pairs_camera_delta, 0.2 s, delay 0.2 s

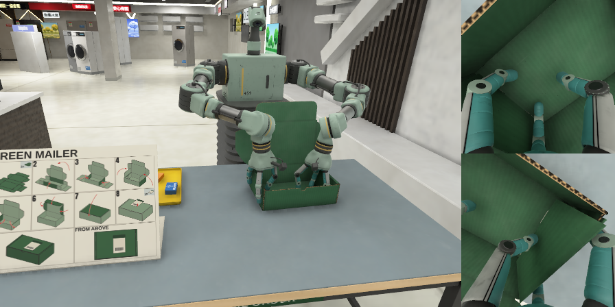R 118 121 1031, 10 89 43, -98 18 -13, 86, tips 0 -9 148, 62 36 147, -62 36 147. L 291 128 1078, -20 91 35, -98 -17 -14, 70, tips 0 42 146, 41 -22 147, -36 -20 146. Base. Camera 553, 2 -92 -39

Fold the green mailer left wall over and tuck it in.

R: position x=-2 y=+4 z=-9 rotation rx=+1.4 ry=-1.3 rz=+2.7 grip=-20 thumb thumb_x=+0 thumb_y=+3 thumb_z=-1 index index_x=-5 index_y=-3 index_z=+0 middle middle_x=+6 middle_y=-4 middle_z=+0 | L: position x=+0 y=+14 z=+12 rotation rx=+1.0 ry=-0.2 rz=+1.5 grip=-5 thumb thumb_x=+0 thumb_y=+0 thumb_z=+0 index index_x=-14 index_y=+0 index_z=+0 middle middle_x=-1 middle_y=-6 middle_z=+3 | base forward=+0 left=+0 turn_left=+0.0
